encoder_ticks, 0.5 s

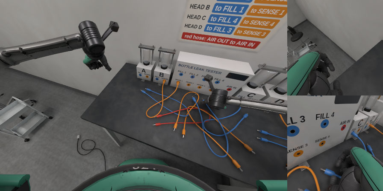R joints 87 74 -115 121 29 -80 151, 444 -371 870, 37 7 -92, 19 -98 0, 13, tips 18 27 107, 17 67 108, 7 43 74, -10 40 66, -21 40 59. L joints 94 50 -88 113 51 -97 120, 528 195 1047, 21 -15 -97, -58 -82 0, 14, tips 17 -27 107, 17 -67 108, 6 -44 74, -10 -40 66, -21 -39 59. Torso joints 299. Base. Head 0 47. Camera 110 0 1348, 63 0 -78, 0 -100 0
3042,2894,740,3421,2382,1142,3769,13,18,27,107,17,67,108,7,43,74,-10,40,66,-21,40,59,3115,2618,1051,3337,2632,942,3410,14,17,-27,107,17,-67,108,6,-44,74,-10,-40,66,-21,-39,59,299,0,0,2048,2049,2583

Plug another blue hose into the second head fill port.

3006,2847,740,3364,2373,1161,3803,13,18,27,107,17,68,107,7,43,74,-10,40,65,-21,40,59,3114,2618,1051,3337,2632,942,3410,14,17,-26,106,17,-67,107,6,-44,74,-10,-40,66,-21,-39,59,299,0,0,2048,2049,2583
